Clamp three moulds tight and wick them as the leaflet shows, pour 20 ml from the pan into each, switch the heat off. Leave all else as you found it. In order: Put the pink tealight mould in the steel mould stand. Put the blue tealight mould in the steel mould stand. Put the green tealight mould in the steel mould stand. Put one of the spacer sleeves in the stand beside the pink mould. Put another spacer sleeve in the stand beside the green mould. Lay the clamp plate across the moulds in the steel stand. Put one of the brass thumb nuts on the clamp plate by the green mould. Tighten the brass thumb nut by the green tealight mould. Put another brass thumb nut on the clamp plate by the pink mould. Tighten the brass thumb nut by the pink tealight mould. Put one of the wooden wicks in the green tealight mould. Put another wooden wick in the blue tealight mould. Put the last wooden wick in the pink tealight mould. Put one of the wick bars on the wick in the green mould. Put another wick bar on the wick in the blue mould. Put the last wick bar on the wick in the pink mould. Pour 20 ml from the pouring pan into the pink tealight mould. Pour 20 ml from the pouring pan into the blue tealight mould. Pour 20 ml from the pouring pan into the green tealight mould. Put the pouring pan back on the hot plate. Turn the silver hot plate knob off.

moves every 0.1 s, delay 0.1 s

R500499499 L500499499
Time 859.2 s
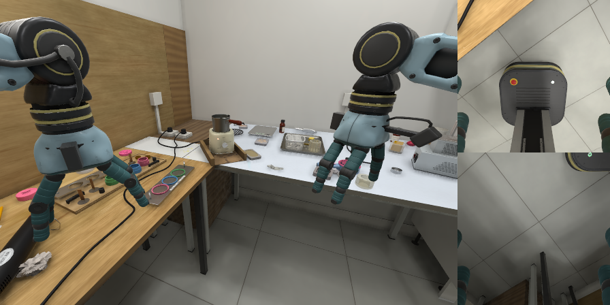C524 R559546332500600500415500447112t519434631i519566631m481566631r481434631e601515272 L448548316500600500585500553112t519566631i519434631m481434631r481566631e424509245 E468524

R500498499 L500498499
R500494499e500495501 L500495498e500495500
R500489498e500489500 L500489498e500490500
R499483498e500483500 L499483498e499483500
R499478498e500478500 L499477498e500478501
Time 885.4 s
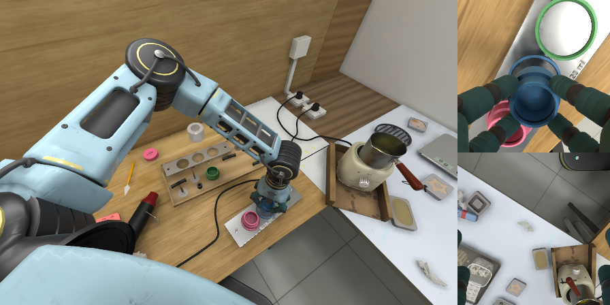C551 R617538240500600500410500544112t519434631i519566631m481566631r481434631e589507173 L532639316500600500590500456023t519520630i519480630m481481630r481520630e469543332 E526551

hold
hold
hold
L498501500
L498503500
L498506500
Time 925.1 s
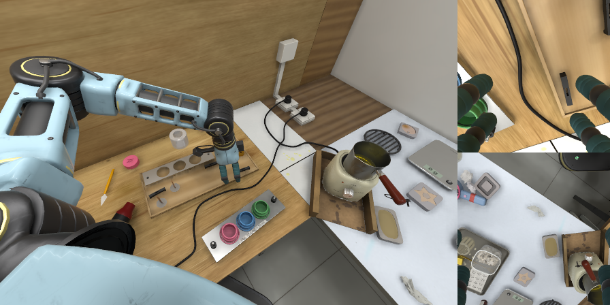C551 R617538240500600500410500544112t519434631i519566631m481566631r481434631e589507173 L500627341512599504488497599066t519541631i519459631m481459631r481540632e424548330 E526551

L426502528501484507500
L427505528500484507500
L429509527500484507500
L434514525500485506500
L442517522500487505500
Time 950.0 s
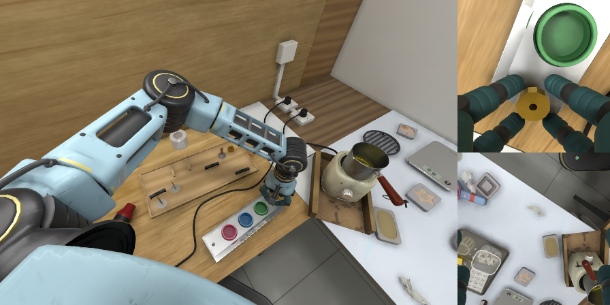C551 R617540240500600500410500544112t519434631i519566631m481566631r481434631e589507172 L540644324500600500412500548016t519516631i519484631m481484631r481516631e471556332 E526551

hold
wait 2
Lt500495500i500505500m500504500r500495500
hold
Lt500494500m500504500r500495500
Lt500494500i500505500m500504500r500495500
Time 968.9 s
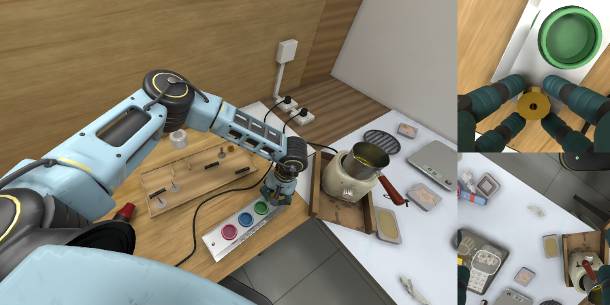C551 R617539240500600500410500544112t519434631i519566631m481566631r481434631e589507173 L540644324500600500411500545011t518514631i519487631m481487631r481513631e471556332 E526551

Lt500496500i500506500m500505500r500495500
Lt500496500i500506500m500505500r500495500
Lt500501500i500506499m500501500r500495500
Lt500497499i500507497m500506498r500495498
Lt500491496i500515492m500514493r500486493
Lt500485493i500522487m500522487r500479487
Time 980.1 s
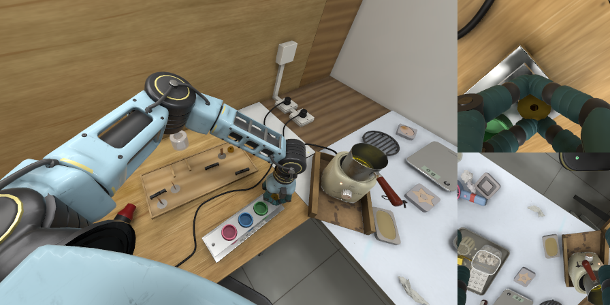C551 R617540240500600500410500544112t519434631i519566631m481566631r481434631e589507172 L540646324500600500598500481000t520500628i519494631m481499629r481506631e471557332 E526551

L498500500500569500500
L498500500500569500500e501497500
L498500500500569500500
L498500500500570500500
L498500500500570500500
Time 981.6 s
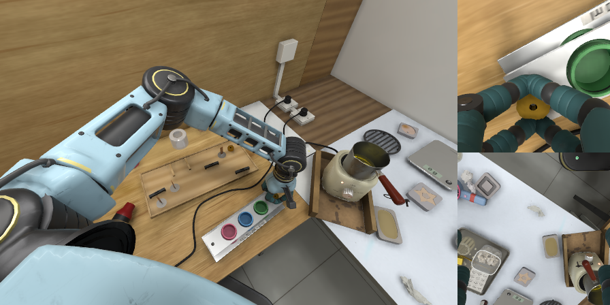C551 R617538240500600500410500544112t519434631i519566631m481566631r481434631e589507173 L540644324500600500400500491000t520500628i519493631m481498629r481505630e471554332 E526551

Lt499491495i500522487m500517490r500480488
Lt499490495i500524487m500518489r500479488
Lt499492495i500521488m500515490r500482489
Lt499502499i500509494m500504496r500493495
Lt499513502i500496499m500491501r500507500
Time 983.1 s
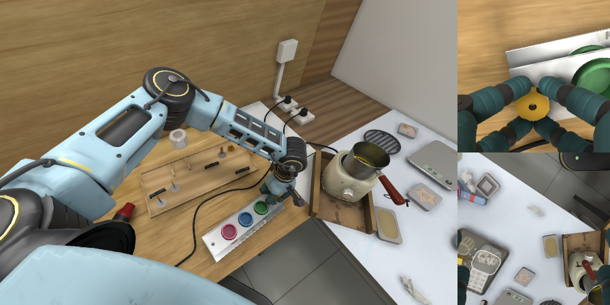C551 R617538240500600500410500544112t519434631i519566631m481566631r481434631e589507173 L540644324499600500412499453001t518509628i519492628m481493627r481506627e471555332 E526551

L498499500501431500500t500509505i500488505m500490504
L498499500501431500500t500510504i500486505r500511504
L498500500500432500500t500505501i500489503e500499500
L499501499500432500500i500498500
L500501499500432500500i500502499r500501500
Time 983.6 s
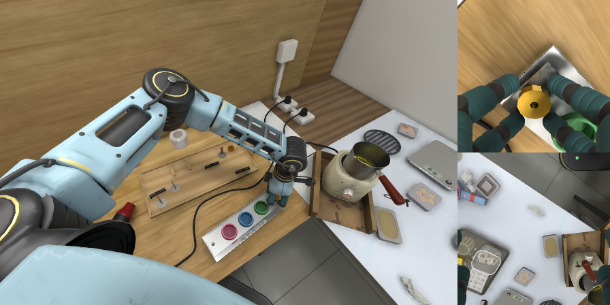C551 R617538240500600500410500544112t519434631i519566631m481566631r481434631e589507173 L540644324499600500493500400022t518519632i519480632m481484631r481516631e471555332 E526551

L500501499501431500500t501499500i500504499
L499501500501431500500
L498501500501431500500
L498500500500431500500t500499500
L498500499500432500500e500499500
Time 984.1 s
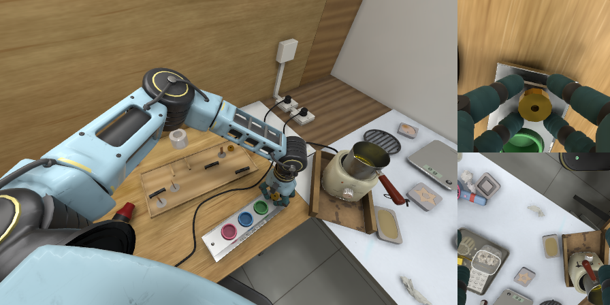C551 R617538240500600500410500544112t519434631i519566631m481566631r481434631e589507173 L540644324500600500587500451017t519518631i519484631m481484631r481517631e471555332 E526551

L499500499500432500500t499499500i500499500
L499500499500432500500
L499500499500431500500
L499500499500431500500
L499500500500431500500i500499500
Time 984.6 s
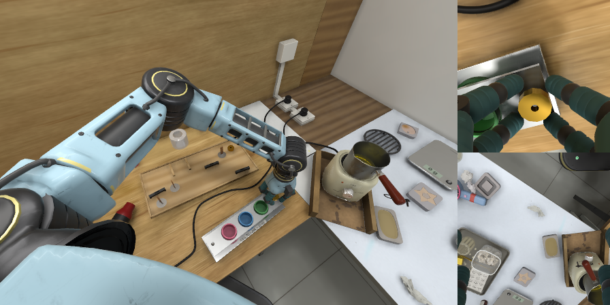C551 R617538240500600500410500544112t519434631i519566631m481566631r481434631e589507173 L540644324500600500592500539016t518517631i519484631m481484631r481517631e471555332 E526551

L499500500500431501500
L499500500500431501500e503499499
L498500499500432501500t501497499
L497500498500432500500
L497501497500431500500t501490497
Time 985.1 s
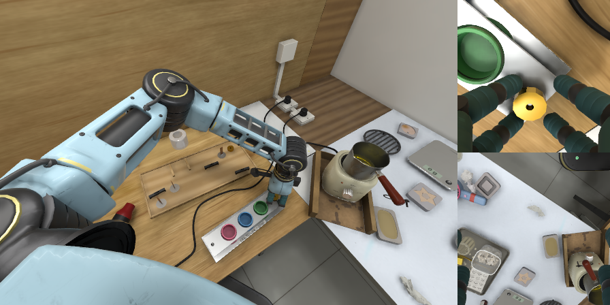C551 R617539240500600500410500544112t519434631i519566631m481566631r481434631e588507172 L540644324500600500515500599023t518522633i519483631m481484631r481517631e471556331 E526551

L499500498500431500500t500492497
L500500499500431500500t500492497
L500500498500431500500t500490497
L500500497500443500500t500488497
L501500495499465500500t500485496
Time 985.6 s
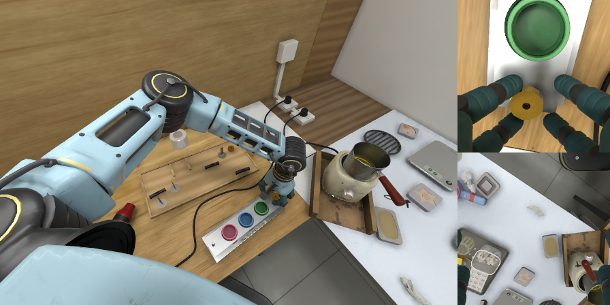C551 R617539240500600500410500544112t519434631i519566631m481566631r481434631e589507172 L539644325499600501420499560027t517527633i519483631m481483631r481516631e471556331 E526551

L502500494499484499500t502481495i500501500
Lt502477494
Lt502475493
Lt503473492i500505500
Lt503472490
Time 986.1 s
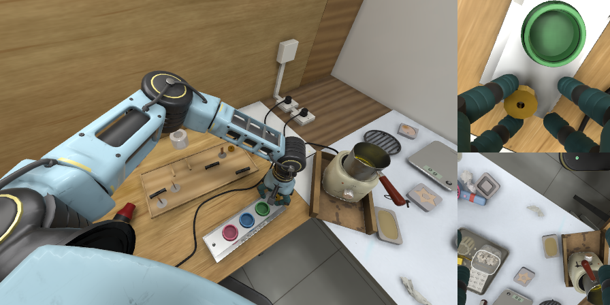C551 R617539240500600500410500544112t519434631i519566631m481566631r481434631e589507172 L539644325499600501413499549031t516526633i519479632m481483631r481517631e471557332 E526551

Lt503471489i500507499
Lt504470488i500509498
L504501496t504469488i500510498m500501500
L505501495t504468487i500512497m500501499
L506501495t504467486i500513497
L507501494t504466485i500514496
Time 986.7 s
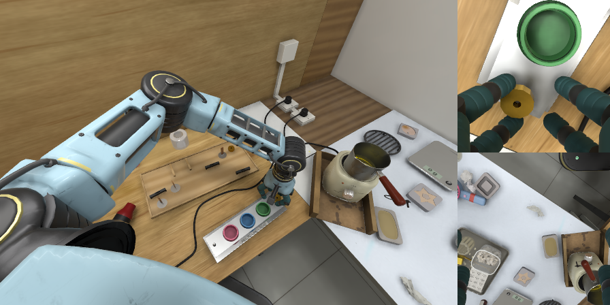C551 R617539240500600500410500544112t519434631i519566631m481566631r481434631e590507172 L539644325499600500413499550031t517525633i519478633m481483631r481517631e471557332 E526551

Lt504465484i500515496m500501500
Lt504464483i500516495
Li500518495
Li500519494
Li500520494
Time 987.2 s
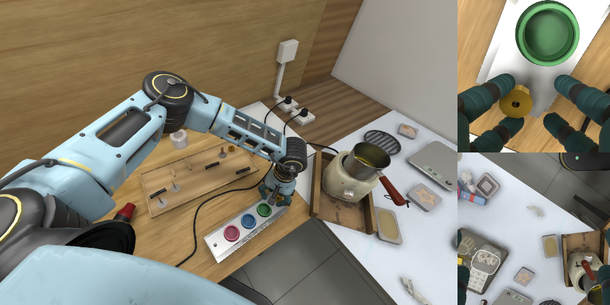C551 R617538240500600500410500544112t519434631i519566631m481566631r481434631e590507172 L540644324499600501414499551031t518524633i519477633m481484631r481517631e472557332 E526551

Li500522493
L505502495t504465483i500523493
L507502494i500524492e507499498
L509502493i500525491e507500498
L511502491i500526491
L512502489i500526490m500499500
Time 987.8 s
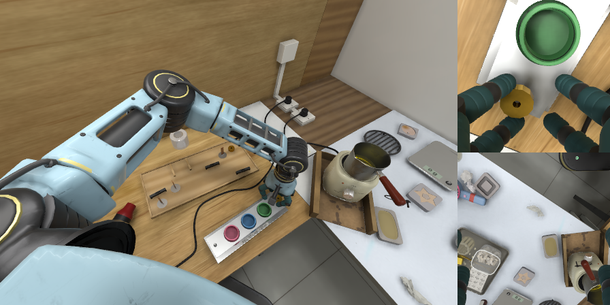C551 R617538240500600500410500544112t519434631i519566631m481566631r481434631e590507172 L540644324499600501414499551031t518525633i519478632m481484631r481517631e473556331 E526551

L512502489i500526490
hold
Li500525490
hold
L507501495t502462483
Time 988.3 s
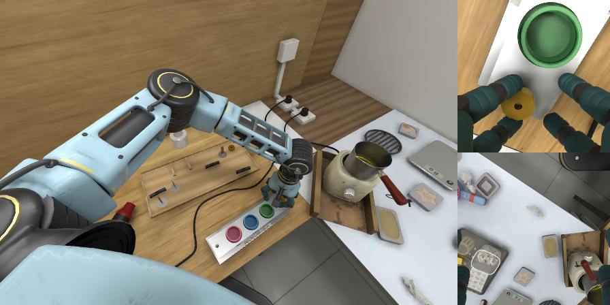C551 R617537240500600500410500544112t519434631i519566631m481566631r481434631e590506173 L542643322499600501414498552026t519527633i519485631m481482631r481517631e475555330 E526551

Lm500504499
Lt498503502i500498501m500503500
Lt497510505i500492503m500501500r500498500
Lt498511505i500491503r500496499
L501499499t498508503i500490503
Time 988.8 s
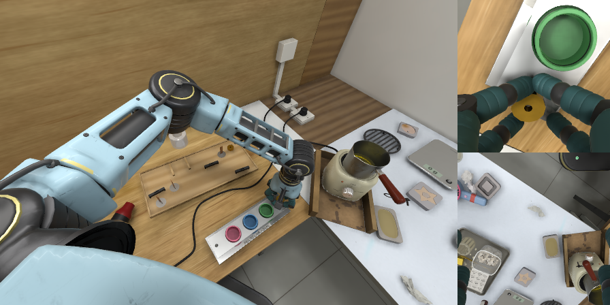C551 R617538240500600500410500544112t519434631i519566631m481566631r481434631e589506173 L543644321500600500412500548000t521508628i519493628m481484631r481519632e474556331 E526551

L503499499i500491503r500496499
L504499498t499504501i500492502r500495499
L503499498t499503501i500494502
L502499497i500495501r500493498
Lt500500501r500491498
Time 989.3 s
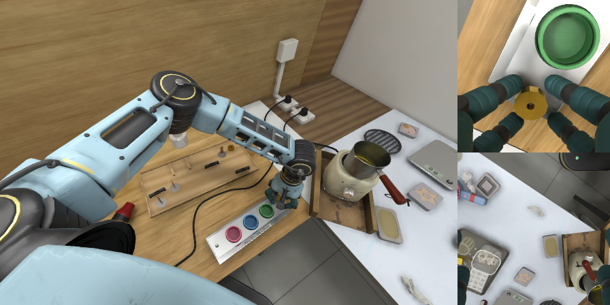C551 R617538240500600500410500544112t519434631i519566631m481566631r481434631e589506173 L544643321500600500412500547017t519516631i519483631m481484631r481521632e475556330 E526551

Lr500490497
Lt500499500r500489497
Li500501500r500488496
Li500503499r500487496
Lt500503499i500500499m500497500r500490496
hold
Lt500503500r500490495
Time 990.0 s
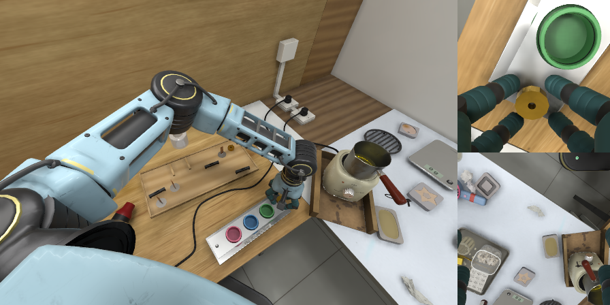C551 R617538240500600500410500544112t519434631i519566631m481566631r481434631e589507173 L544643321500600500412500547019t518517631i519482631m481483631r481521632e475556330 E526551

hold
Lr500489495
hold
L500498497r500488496
L500498497r500490497
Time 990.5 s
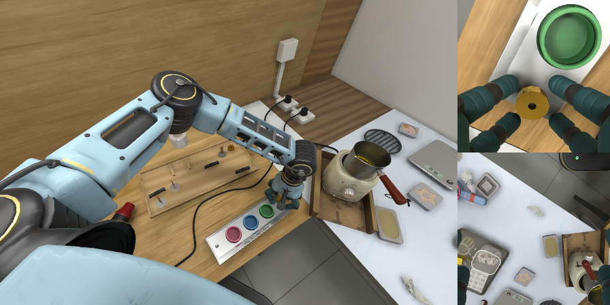C551 R617538240500600500410500544112t519434631i519566631m481566631r481434631e589507173 L544643320500600500412500547023t518520631i519480631m481481631r481516629e475556330 E526551

Lr500503502
L499499499r500506503
Lr500507503
hold
hold
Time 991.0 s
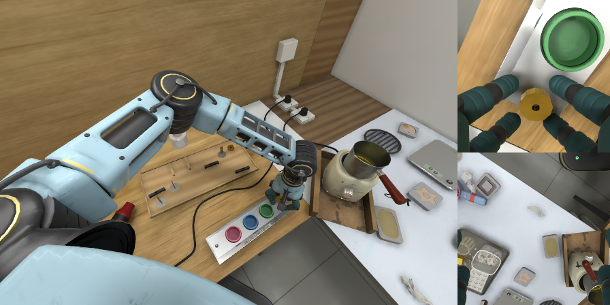C551 R617538240500600500410500544112t519434631i519566631m481566631r481434631e589506173 L544643320500600500412500548023t518520631i519480631m481481631r481517631e475556330 E526551

Lt500498499i500502499m500503499r500497499
Lt500493497i500510497m500511496r500489496
Lt500498500i500503500m500504499r500496499
Lt500494498i500510497m500510496r500489496
Lt500490497i500515494m500515494r500484493
Lt500488495i500517492m500517492r500482491
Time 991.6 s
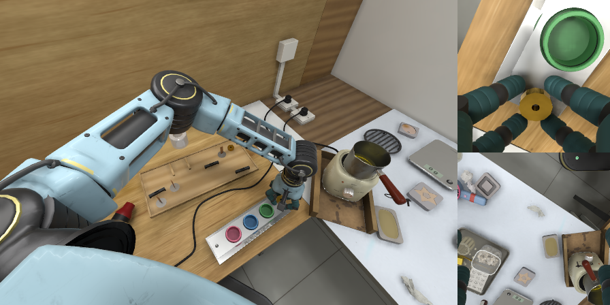C551 R617538240500600500410500544112t519434631i519566631m481566631r481434631e589506173 L544643320500600500412500548013t518515630i519486629m481488629r481513630e475556330 E526551

L498499500t500505503i500493504m500492504r500507503
L498499500t500509504i500487506m500487505r500511505
L497499501t500510504i500485506m500486505r500513505
Lt500504502i500491503m500492503r500510503
Lt500499500i500498500m500499500r500502500
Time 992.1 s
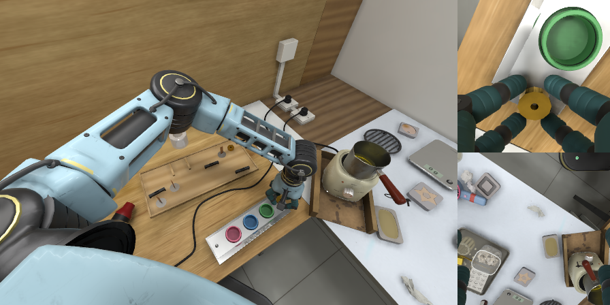C551 R617538240500600500410500544112t519434631i519566631m481566631r481434631e589507173 L544643321500600500412500548016t519517631i519484631m481484631r481516631e475556330 E526551

Lt500498499i500502499m500502499r500498499
hold
hold
Lt500495500i500506500m500505500r500494500
hold
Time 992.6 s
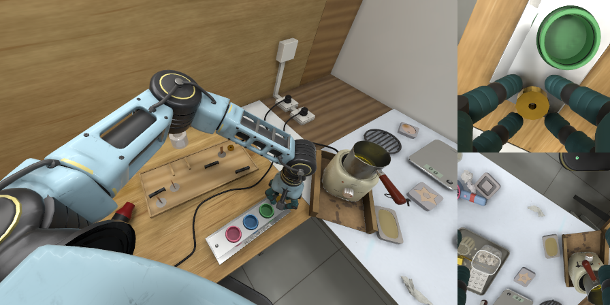C551 R617538240500600500410500544112t519434631i519566631m481566631r481434631e589506173 L544643321500600500412500548017t519516631i519483631m481483631r481517631e475556331 E526551

Lt500495500i500505500m500505500r500495500
Lt500495500i500506500m500505500r500494500
Lt500495500i500506500m500505500r500494500
Lt500495500i500506500m500505500r500494500
Lt500499499i500504499m500501499
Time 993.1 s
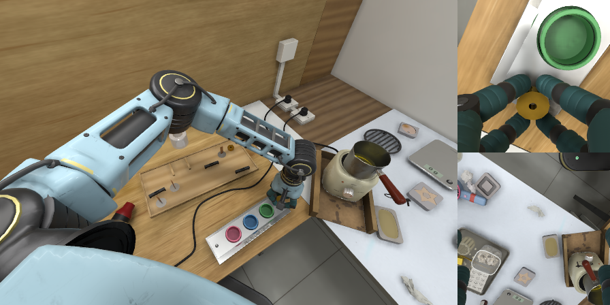C551 R617538240500600500410500544112t519434631i519566631m481566631r481434631e589506173 L544643321500600500412500548002t519509631i519490632m481490631r481509632e475556331 E526551

Lt500489495i500518491m500517492r500483492
Lt500479488i500531480m500531481r500470480
Lt500476486i500534475m500534476r500467475
L499499500500504500500t499485492i500526483m500523485r500477484
L498499500500522500500t499486492
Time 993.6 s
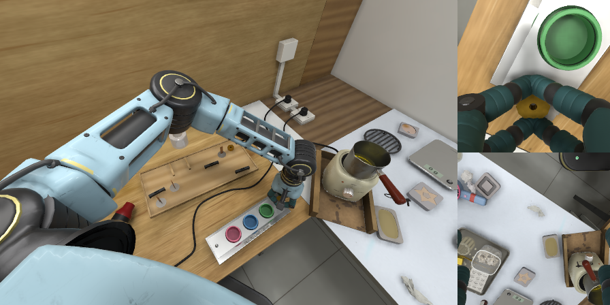C551 R617538240500600500410500544112t519434631i519566631m481566631r481434631e588506173 L544643321500600500412500548000t520502628i519495630m481497629r481503629e475556330 E526551

L499499500500544500500i500527482
L499499500500560500500r500475483
L498499499500566500500t499484490i500531477m500526482r500471479
L498499500500568499500t499482489i500534474m500528479r500468476
L498499500500568499500t499480487i500537470m500531475r500465471e500497500
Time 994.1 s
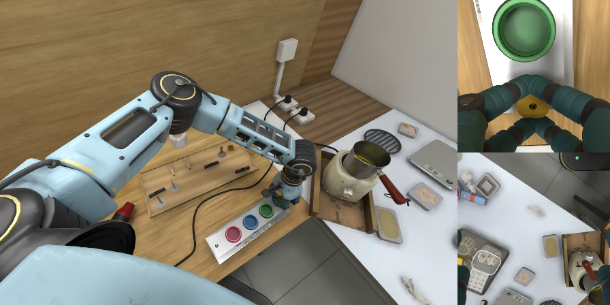C551 R617538240500600500410500544112t519434631i519566631m481566631r481434631e588506173 L544643321500600500465500594000t520501628i519494631m481498628r481504630e475556330 E526551

L498499499500568499500
L498499499500568500500
L498499500500569500500
L498499500500569500500i500538469
L498499500500569499500r500463470
